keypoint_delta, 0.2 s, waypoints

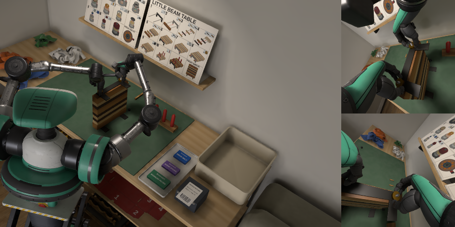R -110 1147 1498, 0 100 0, -54 0 84, 21, tips 15 29 124, 24 66 125, 6 65 125, -10 40 63, -21 39 57. L -205 1147 1381, 0 100 0, 12 0 -99, 21, tips 15 -29 124, 23 -64 125, 6 -65 124, -9 -40 63, -21 -39 57. Base. Camera 2232, 9 67 74, 99 -14 0

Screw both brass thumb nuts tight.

R499500500480501508521501491t501509498i499496499m500496499r500500498l501501497 L499499501485501516514501482t502486496i499507498m499506498r499500498l501499499 B500500500
